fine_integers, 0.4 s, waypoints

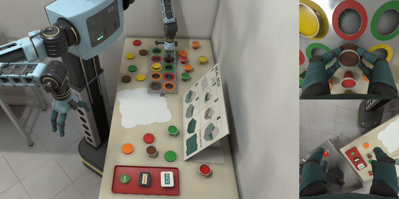R 269 -392 373, 0 0 -100, 0 100 0, 112, tips 19 -66 131, 19 66 131, -19 66 131, -19 -66 131. L 200 442 39, 1 0 -100, -52 85 0, 34, tips 19 25 131, 19 -25 131, -19 -27 131, -19 27 131. Base. Camera 809 -693 1134, -36 54 -76, 83 56 0
26894,-39225,37289,2,-31405,26,11170,1856,-6587,13115,1857,6570,13121,-1857,6570,13121,-1857,-6571,13121,20001,44210,3891,-8550,30154,-34,3383,1897,2468,13058,1857,-2535,13076,-1857,-2719,13096,-1857,2723,13129,0,0,0

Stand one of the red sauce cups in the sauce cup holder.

26891,-39216,37298,2,-31413,24,11170,1856,-6583,13117,1857,6567,13123,-1857,6567,13123,-1857,-6567,13123,20739,44627,6629,-8549,30155,-34,6069,1897,3815,13062,1857,-3827,13083,-1857,-3894,13102,-1857,3809,13136,-9,-2,1
